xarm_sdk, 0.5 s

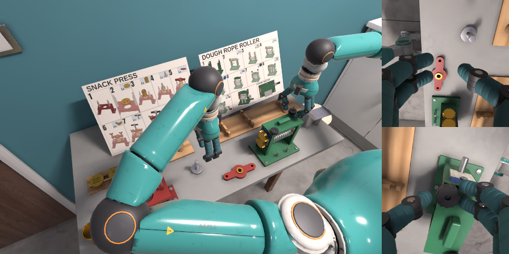R 414 -104 166, 1 1 -100, -95 -32 -1, 31, tips 0 -24 145, 12 24 147, -12 23 147. L 365 284 221, -1 0 -100, 100 0 -1, 28, tips 0 23 145, 12 -22 147, -12 -22 147. Base. Camera 54 446 726, 61 -24 -75, -41 -91 -5
right.set_servo_cartesian([413.9, -104.1, 165.8, -179.4, 0.2, -71.5])
right.set_gripper_position(206)
right.move_thumb(0.0, -24.2, 145.2)
right.move_index(11.5, 23.7, 146.7)
right.move_middle(-11.5, 23.3, 146.9)
left.set_servo_cartesian([365.0, 283.6, 221.1, -179.2, -0.1, 90.0])
left.set_gripper_position(187)
left.move_thumb(0.0, 23.1, 145.4)
left.move_index(11.5, -21.6, 146.8)
left.move_middle(-11.5, -21.9, 146.9)
base.move(0.0, 0.0, 0.0)

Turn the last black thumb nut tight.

right.set_servo_cartesian([412.7, -103.2, 165.9, -179.8, -0.5, -19.1])
right.set_gripper_position(209)
right.move_thumb(0.0, -24.3, 145.2)
right.move_index(11.5, 24.3, 146.8)
right.move_middle(-11.5, 23.6, 147.1)
left.set_servo_cartesian([365.2, 283.4, 221.0, -179.2, -0.1, 90.0])
left.set_gripper_position(190)
left.move_thumb(0.0, 23.7, 145.4)
left.move_middle(-11.5, -22.5, 146.8)
base.move(-0.2, -0.2, 0.0)
